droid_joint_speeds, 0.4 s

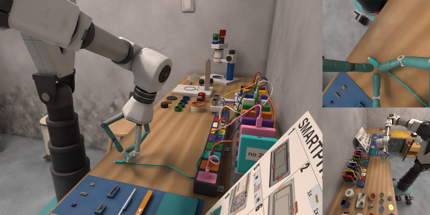R joints 98 51 -121 129 96 -74 68, 345 -204 14, -34 -3 -94, 94 8 -34, 11, tips 0 -12 167, 10 6 167, -11 7 168. Torso joints 371. Base. Camera 611 -766 409, -23 90 -36, 97 25 -1

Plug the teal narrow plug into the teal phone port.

[-0.09, -0.02, -0.03, -0.03, -0.09, 0.05, 0.02, 0.93, 0.000, 0.000, 0.000, 0.000, 0.000, 0.000, 0.000, 0.000, 0.000, 0.000, 0.000, 0.000, 0.000]
